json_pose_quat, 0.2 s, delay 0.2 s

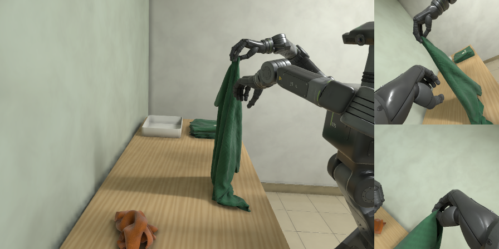R 467 -159 604, 63 23 -74, 69 26 67, 0, tips 9 53 119, 20 54 125, 2 60 127, -12 51 122, -28 52 109. L 434 16 468, 14 -40 -90, -32 85 -43, 26, tips 15 -26 125, 21 -67 125, 4 -68 125, -13 -68 122, -28 -70 109. Base. Camera 610 1054 678, 4 -96 -29, -100 -6 5
{"right": {"position": [0.467, -0.159, 0.604], "rotation": [0.206, 0.533, 0.766, 0.296], "gripper": 0.000, "thumb": [0.009, 0.053, 0.119], "index": [0.020, 0.054, 0.125], "middle": [0.002, 0.060, 0.127], "ring": [-0.012, 0.051, 0.122], "little": [-0.028, 0.052, 0.109]}, "left": {"position": [0.434, 0.016, 0.468], "rotation": [0.034, -0.175, 0.960, -0.215], "gripper": 0.026, "thumb": [0.015, -0.026, 0.125], "index": [0.021, -0.067, 0.125], "middle": [0.004, -0.068, 0.125], "ring": [-0.013, -0.068, 0.122], "little": [-0.028, -0.070, 0.109]}, "base": [0.000, 0.000, 0.000]}

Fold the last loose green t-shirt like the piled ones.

{"right": {"position": [0.466, -0.150, 0.642], "rotation": [0.228, 0.543, 0.746, 0.310], "thumb": [0.019, 0.075, 0.106], "index": [0.020, 0.036, 0.116], "middle": [0.005, 0.045, 0.120], "ring": [-0.012, 0.050, 0.122]}, "left": {"position": [0.423, 0.068, 0.448], "rotation": [-0.005, -0.196, 0.942, -0.274], "gripper": 0.036, "thumb": [0.015, -0.019, 0.124], "index": [0.021, -0.075, 0.125], "middle": [0.004, -0.074, 0.125], "ring": [-0.013, -0.075, 0.122], "little": [-0.028, -0.077, 0.109]}}
